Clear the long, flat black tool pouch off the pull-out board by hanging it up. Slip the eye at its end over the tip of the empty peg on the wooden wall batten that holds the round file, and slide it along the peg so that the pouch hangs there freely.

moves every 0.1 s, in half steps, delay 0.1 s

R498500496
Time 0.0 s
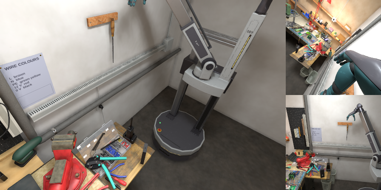C541 R503562523501600499439500421093t515490622i521603619m504605623r487605619l472601598e535530545

R501512481500502504500
R504528457498506513500
R510546434497508520500
R514556420495508525500
R522564409494508531500
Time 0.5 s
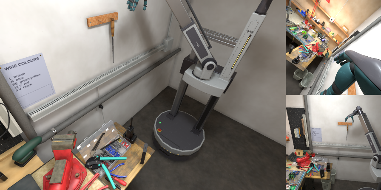C541 R505571511488599498436490424093t515490622i521603619m504605623r487605619l472602598e544541535

R527570402491510534500
R532574399491508534500
R536574394490504532500
R537574396491502530500
R537576396494500526500
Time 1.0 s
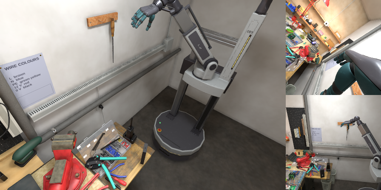C541 R512590484459591492438466430093t515490622i521603619m504605623r487605619l472602598e566569515

R537576396495496521500
R536576397497494515500
R535576400499492512500
R534578398502492508500
R532578399505490504500
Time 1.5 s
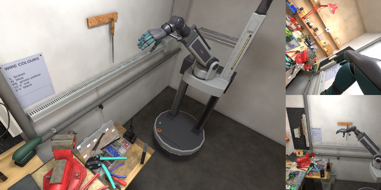C541 R522610457447584489447457427093t515490622i521603619m504605623r487605619l472602598e579593495

R533580401508490502500
R534582402512490501500
R536582406514490497500
R537586408518490495500
R536588410520490496500
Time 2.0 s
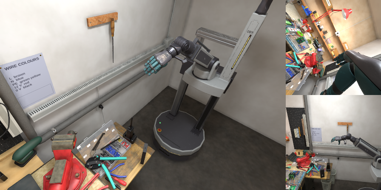C541 R531630434448585494453465419093t515490622i521603619m504605623r487605619l472602598e584605479

R534590411523490497500
R534592411523492497500
R532594412524494498500
R528594412527494499500
R526596413526494502500
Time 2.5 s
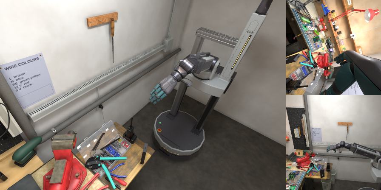C541 R541654412449585509458484411093t515490622i521603619m504605623r487605619l472602598e589619456

R523598415523496506500
R518600420521494509500
R514604420519492515500
R510606429517490518500
R506608435511486521500
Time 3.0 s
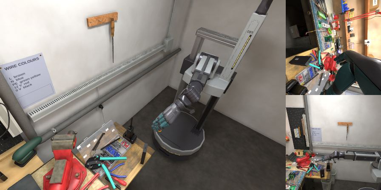C541 R547684388438575525464501407093t515490622i521603619m504605623r487605619l472602598e595645426

R500598453507484521500
R494588467503484519500
R492572481501484515500
R493554490501488511500
R494536497501492506500
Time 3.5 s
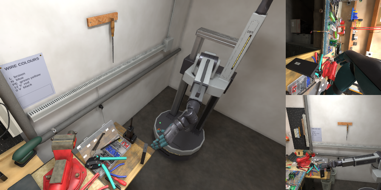C541 R546706380424562518477500403093t515490622i521603619m504605623r487605619l472602598e598667421

R496516500
R496504502
hold
hold
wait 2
R497500499
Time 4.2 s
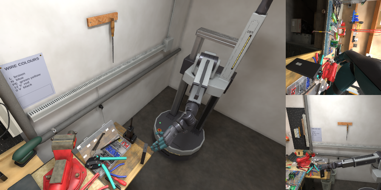C541 R545708380423562517478500402093t515490622i521603619m504605623r487605619l472602598e597669421

R496500500
hold
hold
R497504499
R486522496502498504500t500504500i500497501m500496500r500496500l500498501
R474542494501498506500t500505500i500496501m500495500r500495500l500497502
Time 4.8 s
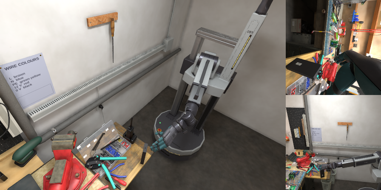C541 R545708380423561517478500402093t515490622i521603619m504605623r487605619l472601598e597670421

R465558494501498506500t500505500i500496501m500495500r500495500
R462564497t500504500m500496500r500496500
R464562501499500503500m500497500l500498501
R470554503499500503500
R477542503i500499501
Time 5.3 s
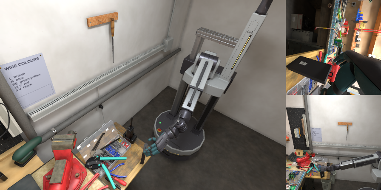C541 R536724379420558517479500402086t515497622i521599620m504598623r488598620l472598601e591683420

R481530503t500502500i500497501m500498500r500499500l500498501
R488516502t500501500i500498501m500499500r500500499l500499500
R496506500
Rm500501500r500501500l500501500
Rl501499501
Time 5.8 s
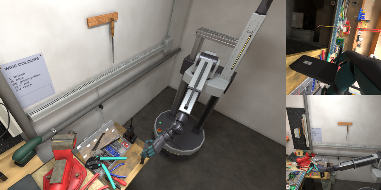C541 R533729379420557517479500402084t515498622i521597621m504597623r488598619l472596601e588689420

R498500501
Rl500501500
Rt500501500i500498500m500498500r500498500l499500500
Rt500505500i500495501m500495500r500495500l500497501
Rt500508500i500492502m500491500r500492500l500493503
Rt500511500i500492502m500490500r500490500l500493503
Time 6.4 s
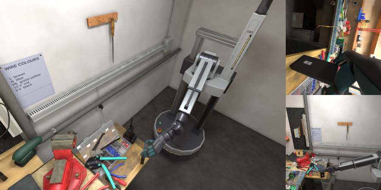C541 R533729379420557517479500402078t515501622i521594622m504594623r488595619l472594602e588689420

Rt500510500i500491501m500489500r500489500l500494502
Rt500509500i500490500m500489500r500489500l500494502
Rt500506500i500489500m500489500r500489500l500492502
Rt500498500i500502500m500500499r500497500l500495501
Rt500506499i500502500m500501499
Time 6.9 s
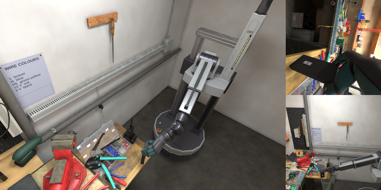C541 R533729379420557517480500402058t515508622i521581623m504581623r488578620l472583606e588689420

Rt501513498i500499500m500500499
Rt501513499i500494500m500497500
R498490501t500513499i500488500m500491500r500499500
R498476501m500489499r500496500l500496501
R498458501500502500500t500513498i499489500r500495500l500495501
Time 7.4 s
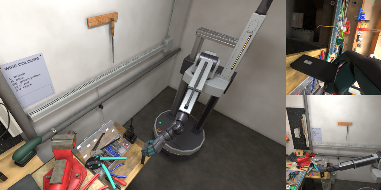C541 R533728379420557517479500402055t516512622i521582623m504582623r488580620l472581606e588689420

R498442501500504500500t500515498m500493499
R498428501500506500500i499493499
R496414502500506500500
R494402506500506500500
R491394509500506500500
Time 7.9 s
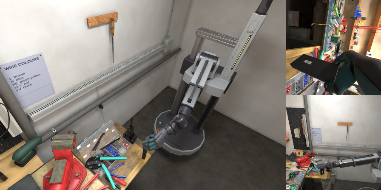C541 R533706380421558520475500403053t516513622i521581623m504581623r488575620l472577607e588670419

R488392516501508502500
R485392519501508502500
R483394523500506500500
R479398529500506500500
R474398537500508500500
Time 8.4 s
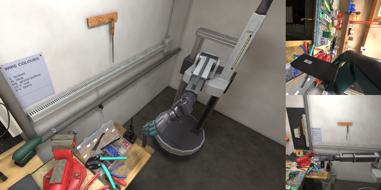C541 R529681384422558525470500405053t516513622i521581623m504581623r488575620l472577607e587651421

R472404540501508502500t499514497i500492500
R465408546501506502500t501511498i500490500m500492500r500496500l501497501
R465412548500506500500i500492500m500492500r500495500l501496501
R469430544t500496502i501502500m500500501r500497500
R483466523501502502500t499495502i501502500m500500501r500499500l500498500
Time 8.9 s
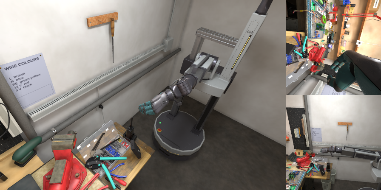C541 R522655396424558529464500407022t516531620i520568622m504569622r488571620l473574608e581629428

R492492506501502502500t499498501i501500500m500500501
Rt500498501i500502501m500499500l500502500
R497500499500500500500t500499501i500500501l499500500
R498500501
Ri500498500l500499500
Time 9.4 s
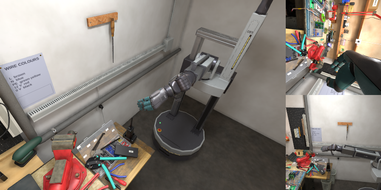C541 R520653398424557530464500407031t515525622i521572623m504570623r488571620l472573608e580625430

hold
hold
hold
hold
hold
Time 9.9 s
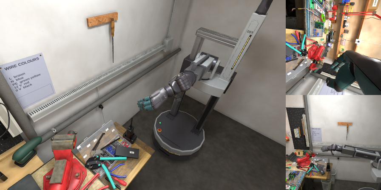C541 R520653398424557530464500407030t515525622i521570623m504570623r488571620l472573608e580625431

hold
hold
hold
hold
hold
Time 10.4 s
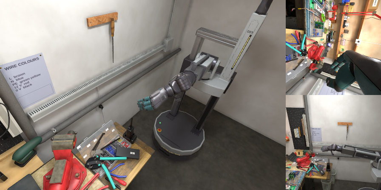C541 R520653398424557530464500407030t515525622i521570623m504570623r488571620l472573608e580625431

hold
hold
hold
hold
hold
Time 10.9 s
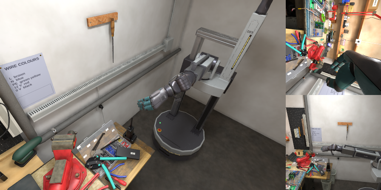C541 R520653398424557530464500407030t515525622i521570623m504570623r488571620l472573608e580625431

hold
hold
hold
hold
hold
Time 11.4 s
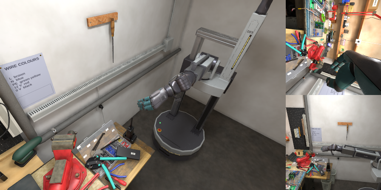C541 R520653398424557530464500407030t515525622i521570623m504570623r488571620l472573608e580625431

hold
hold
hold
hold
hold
